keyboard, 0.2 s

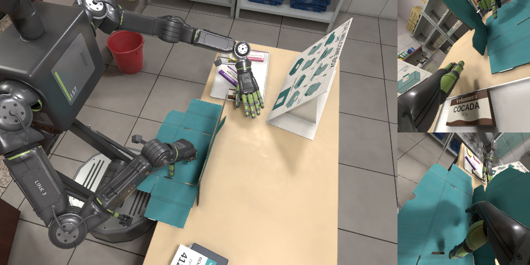R -55 917 488, 8 99 -7, 58 1 82, 72, tips 15 -12 123, 15 105 124, 6 44 75, -10 40 66, -21 39 60. L 193 962 776, 11 96 -26, -13 27 95, 30, tips 55 -103 75, 27 -143 96, 5 -153 102, -17 -145 97, -40 -124 85. Base. Camera 1759, 0 83 55, 100 0 0

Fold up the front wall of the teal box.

R> r2 s23 k1 q7 l2 x1 L> a9 r3 w12 i1 q3
